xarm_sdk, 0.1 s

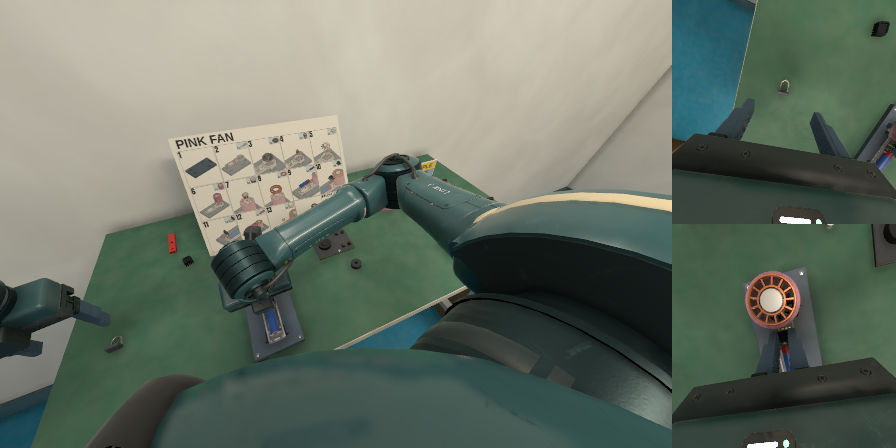R 376 -62 52, 34 -7 -94, -20 -98 0, 13. L 459 226 114, 17 -2 -98, -8 -100 0, 78. Base. Camera 96 -47 502, 58 -41 -71, -58 -82 0
right.set_servo_cartesian([376.2, -62.4, 51.6, 179.9, -20.2, -11.2])
right.set_gripper_position(100)
left.set_servo_cartesian([458.9, 225.7, 114.4, 179.7, -10.0, -4.7])
left.set_gripper_position(606)
base.move(0.0, 0.0, 0.0)

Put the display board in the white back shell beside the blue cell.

right.set_servo_cartesian([376.3, -62.4, 51.6, 179.9, -20.2, -11.2])
right.set_gripper_position(332)
left.set_servo_cartesian([461.1, 225.3, 102.4, 179.8, -10.0, -4.7])
left.set_gripper_position(313)
base.move(-0.1, 0.2, 0.0)
